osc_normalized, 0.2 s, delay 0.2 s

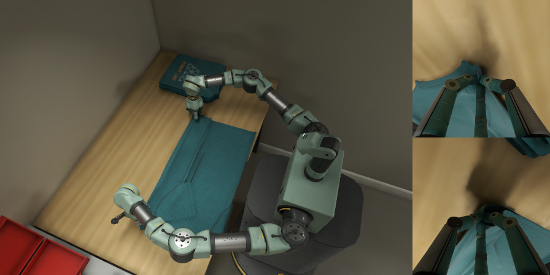R 627 -297 52, 0 0 -100, -100 0 0, 2, tips 0 -5 147, 5 8 145, -11 6 144. L 636 301 54, 0 0 -100, 100 -1 0, 1, tips 0 4 146, 7 -8 146, -8 -6 141. Base. Camera 195 553 1297, 22 -50 -84, -93 -37 -3

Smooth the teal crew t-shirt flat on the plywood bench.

[0.002, 0.000, -0.002, 0.000, 0.000, 0.000, 0.54, 0.000, 0.000, 0.000, 0.000, 0.000, 0.000, 0.000, 0.000, 0.000, 0.002, 0.000, -0.002, 0.000, 0.000, 0.000, 0.62, 0.000, 0.000, 0.000, 0.000, 0.000, 0.000, 0.000, 0.000, 0.000, 0.047, 0.000, 0.000]
